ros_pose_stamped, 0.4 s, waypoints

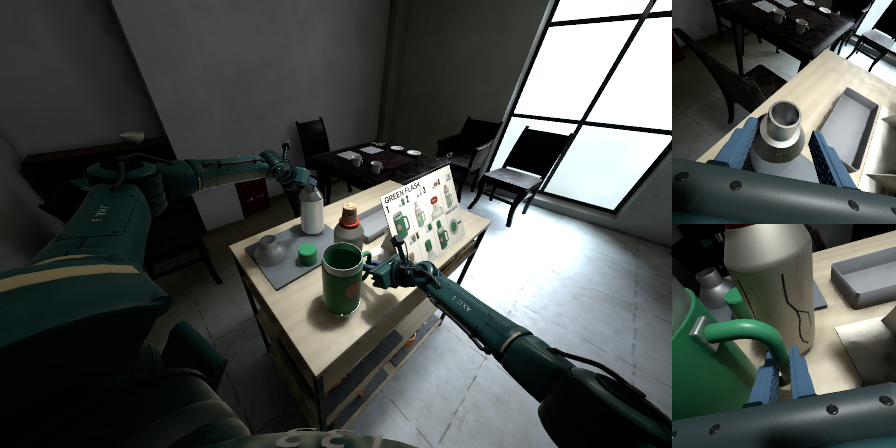R 563 236 947, 26 83 -49, 95 -30 -1, 13. L 658 541 1113, 80 17 -57, 20 -98 -1, 61. Base. Head 33 35. Camera 103 48 1446, 69 45 -58, 55 -84 0
right_pose: {position: {x: 0.5634, y: 0.2356, z: 0.9470}, orientation: {x: -0.697, y: -0.510, z: -0.404, w: 0.301}}
right_gripper: {position: 0.0135}
left_pose: {position: {x: 0.6584, y: 0.5412, z: 1.1131}, orientation: {x: -0.883, y: -0.087, z: -0.459, w: 0.050}}
left_gripper: {position: 0.0614}
base: {forward: 0.0000, left: 0.0000, turn_left: 0.000}
head: {pan: 0.577, tilt: 0.613}

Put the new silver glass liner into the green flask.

right_pose: {position: {x: 0.5634, y: 0.2356, z: 0.9469}, orientation: {x: -0.698, y: -0.509, z: -0.404, w: 0.300}}
right_gripper: {position: 0.0003}
left_pose: {position: {x: 0.6972, y: 0.5492, z: 1.0864}, orientation: {x: -0.883, y: -0.088, z: -0.459, w: 0.051}}
left_gripper: {position: 0.0574}
base: {forward: -0.0001, left: 0.0002, turn_left: 0.000}
